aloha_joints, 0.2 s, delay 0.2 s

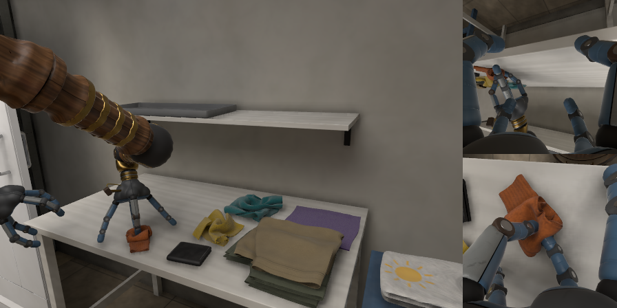R joints 5 57 -87 64 63 -105 11, 605 4 25, -28 -35 -89, 56 69 -45, 9, tips 0 -15 179, 119 0 176, 0 14 179, -127 0 173. L joints 79 -36 -26 134 30 -97 -122, 446 262 77, 61 -35 -71, -15 83 -54, 140, tips 0 80 179, 80 0 179, 0 -80 179, -80 0 179. Torso joints 435. Base. Camera -96 -759 545, 85 46 -25, 47 -88 -3
[1.371, -0.626, -0.461, 2.344, 0.526, -1.699, -2.124, 0.72, 0.000, 0.080, 0.179, 0.080, 0.000, 0.179, 0.000, -0.080, 0.179, -0.080, 0.000, 0.179, 0.085, 0.996, -1.516, 1.118, 1.105, -1.834, 0.188, 0.05, 0.000, -0.015, 0.179, 0.119, 0.000, 0.176, 0.000, 0.014, 0.179, -0.127, 0.000, 0.173, 0.435, 0.000, 0.000, 0.000]

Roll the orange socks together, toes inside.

[1.371, -0.626, -0.461, 2.345, 0.526, -1.699, -2.124, 0.72, 0.000, 0.079, 0.179, 0.079, 0.000, 0.179, 0.000, -0.079, 0.179, -0.079, 0.000, 0.179, 0.203, 0.977, -1.517, 1.308, 1.050, -1.774, 0.235, 0.00, 0.000, -0.002, 0.171, 0.115, 0.000, 0.177, 0.000, -0.005, 0.167, -0.129, 0.000, 0.171, 0.435, 0.000, 0.000, 0.000]
